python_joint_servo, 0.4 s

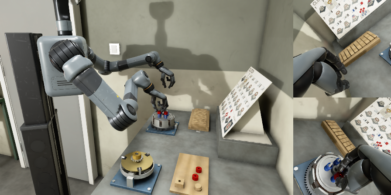R joints 35 19 -63 108 4 -95 79, 500 42 123, 0 1 -100, 99 -10 -1, 12, tips 17 34 123, 25 62 124, 6 62 124, -13 41 61. L joints 29 54 -23 104 60 -68 4, 625 255 205, 0 1 -100, -86 51 0, 13, tips 17 -32 124, 25 -62 124, 6 -61 124, -13 -40 66. Torso joints 715. Base. Camera 193 -963 524, 22 93 -30, 97 -23 -1
right.servo_j([0.606, 0.340, -1.093, 1.878, 0.065, -1.656, 1.370])
right.gripper.move(0.012)
right.move_thumb(0.017, 0.034, 0.123)
right.move_index(0.025, 0.062, 0.124)
right.move_middle(0.006, 0.062, 0.124)
right.move_ring(-0.013, 0.041, 0.061)
left.servo_j([0.509, 0.945, -0.406, 1.815, 1.045, -1.185, 0.071])
left.gripper.move(0.013)
left.move_thumb(0.017, -0.032, 0.124)
left.move_index(0.025, -0.062, 0.124)
left.move_middle(0.006, -0.061, 0.124)
left.move_ring(-0.013, -0.040, 0.066)
torso.move(0.715)
base.move(0.000, 0.000, 0.000)

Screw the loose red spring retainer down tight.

right.servo_j([0.633, 0.491, -1.098, 1.974, 0.220, -1.420, 1.090])
right.gripper.move(0.017)
right.move_thumb(0.016, 0.031, 0.123)
right.move_index(0.025, 0.066, 0.124)
right.move_middle(0.006, 0.064, 0.124)
right.move_ring(-0.013, 0.040, 0.061)
